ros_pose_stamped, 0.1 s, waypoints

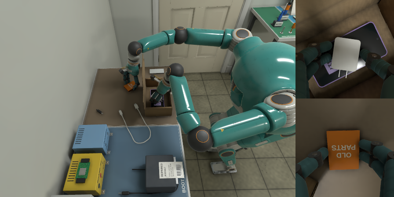R 709 -111 19, 20 10 -98, 63 -77 5, 51, tips 0 -36 146, 12 31 147, -12 32 147. L 561 1 33, 36 -20 -91, -49 -87 0, 47, tips 0 35 145, 12 -29 147, -12 -30 146. Base. Camera 573 642 763, 4 -65 -76, -100 0 -5
right_pose: {position: {x: 0.7092, y: -0.1115, z: 0.0190}, orientation: {x: -0.935, y: -0.337, z: -0.110, w: 0.013}}
right_gripper: {position: 0.0509}
right_thumb: {thumb_x: 0.0000, thumb_y: -0.0364, thumb_z: 0.1455}
right_index: {index_x: 0.0115, index_y: 0.0314, index_z: 0.1468}
right_middle: {middle_x: -0.0115, middle_y: 0.0318, middle_z: 0.1468}
left_pose: {position: {x: 0.5607, y: 0.0012, z: 0.0327}, orientation: {x: 0.946, y: -0.249, z: 0.201, w: 0.050}}
left_gripper: {position: 0.0472}
left_thumb: {thumb_x: 0.0000, thumb_y: 0.0347, thumb_z: 0.1455}
left_index: {index_x: 0.0115, index_y: -0.0291, index_z: 0.1470}
left_middle: {middle_x: -0.0115, middle_y: -0.0301, middle_z: 0.1461}
base: {forward: 0.0000, left: 0.0000, turn_left: 0.000}

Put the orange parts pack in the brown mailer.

right_pose: {position: {x: 0.7090, y: -0.1121, z: 0.0185}, orientation: {x: -0.933, y: -0.341, z: -0.110, w: 0.012}}
right_gripper: {position: 0.0416}
right_thumb: {thumb_x: 0.0000, thumb_y: -0.0286, thumb_z: 0.1446}
right_index: {index_x: 0.0115, index_y: 0.0267, index_z: 0.1459}
right_middle: {middle_x: -0.0115, middle_y: 0.0266, middle_z: 0.1459}
left_pose: {position: {x: 0.5612, y: 0.0012, z: 0.0331}, orientation: {x: 0.945, y: -0.252, z: 0.202, w: 0.053}}
left_gripper: {position: 0.0542}
left_thumb: {thumb_x: 0.0000, thumb_y: 0.0352, thumb_z: 0.1455}
left_index: {index_x: 0.0115, index_y: -0.0350, index_z: 0.1469}
left_middle: {middle_x: -0.0115, middle_y: -0.0382, middle_z: 0.1471}
base: {forward: 0.0000, left: 0.0001, turn_left: 0.000}
